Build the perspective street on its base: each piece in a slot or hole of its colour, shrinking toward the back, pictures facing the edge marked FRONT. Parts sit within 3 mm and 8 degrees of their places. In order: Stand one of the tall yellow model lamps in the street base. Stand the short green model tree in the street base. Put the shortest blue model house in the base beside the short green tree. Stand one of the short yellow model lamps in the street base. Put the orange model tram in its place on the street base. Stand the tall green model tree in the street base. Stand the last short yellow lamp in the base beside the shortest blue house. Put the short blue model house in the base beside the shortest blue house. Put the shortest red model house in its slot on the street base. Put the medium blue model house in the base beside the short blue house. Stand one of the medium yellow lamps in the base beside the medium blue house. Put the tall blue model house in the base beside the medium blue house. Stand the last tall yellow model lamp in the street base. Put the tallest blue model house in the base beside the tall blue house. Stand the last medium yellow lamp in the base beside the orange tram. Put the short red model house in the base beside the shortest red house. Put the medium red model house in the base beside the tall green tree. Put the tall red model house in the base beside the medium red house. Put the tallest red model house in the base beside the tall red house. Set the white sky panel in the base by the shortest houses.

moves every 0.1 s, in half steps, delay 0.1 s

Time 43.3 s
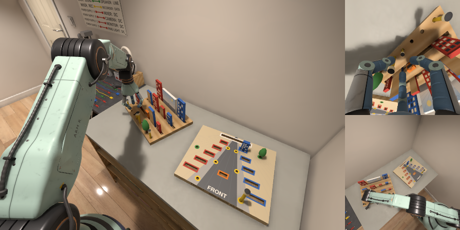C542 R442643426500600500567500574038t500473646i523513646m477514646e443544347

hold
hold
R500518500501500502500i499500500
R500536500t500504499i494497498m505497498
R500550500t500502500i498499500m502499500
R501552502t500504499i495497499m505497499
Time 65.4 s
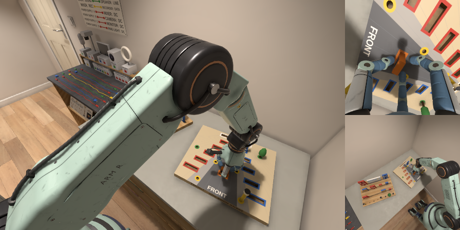C542 R554660335495600498551505586038t500472647i524513646m477513646e507534306

R500470500
R495440504
R486408509500502500500
R471400518500504500500
R453412531500506500500
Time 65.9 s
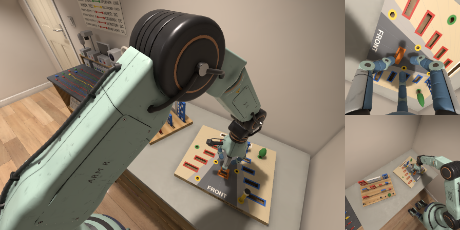C542 R552644336495600498552504585038t500473647i524513646m477513646e501526304

R431440546500510500500
R412468559500514500500
R399488567499514498500
R392496570499514498500
R390498571502514499500
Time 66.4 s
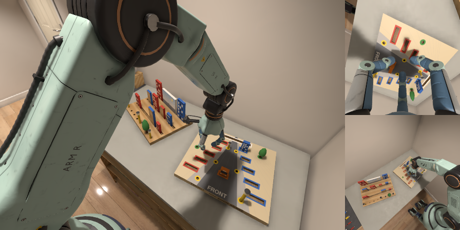C542 R529633351497600498561504579038t500473647i524513646m477513646e486514306

R392498570503516500500
R393500572500516500500
R393500572500516500500
R393500572502514499500
R392502570502514499500
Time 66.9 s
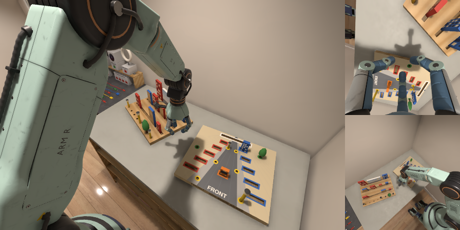C542 R499633371498600499572502569038t500473647i524513646m477513646e472512314

R392504570502516499500
R393506572502516499500
R396508569502514499500
R401512565500514500500
R422516550501512502500
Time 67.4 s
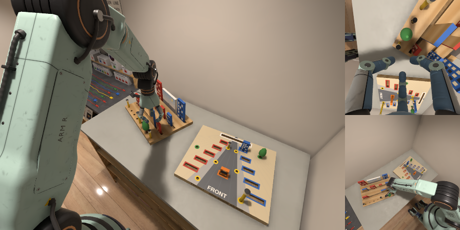C542 R470634390500600499581500558038t500473647i524513646m477513646e459515324

R451520532
R477518516503502500500
R492512506
R500506500
hold
